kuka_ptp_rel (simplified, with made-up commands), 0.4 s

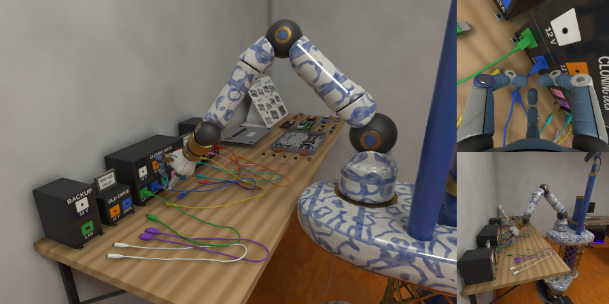R joints 2 39 21 110 60 -22 4, 650 122 67, 68 0 -73, 36 -87 34, 19, tips 0 -18 133, 15 9 133, -15 9 133. Torso joints 496. Base. Camera 42 841 494, 43 -83 -34, -89 -45 -4

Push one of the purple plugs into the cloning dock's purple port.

PTP_REL {A1 -5.15, A2 -7.94, A3 -2.08, A4 3.74, A5 18.69, A6 3.09, A7 -14.46}
GRIP(17.5)
SET_index({index_x -1.4, index_y 0.1, index_z -0.2})
SET_middle({middle_x 1.3, middle_y -0.1, middle_z -0.1})
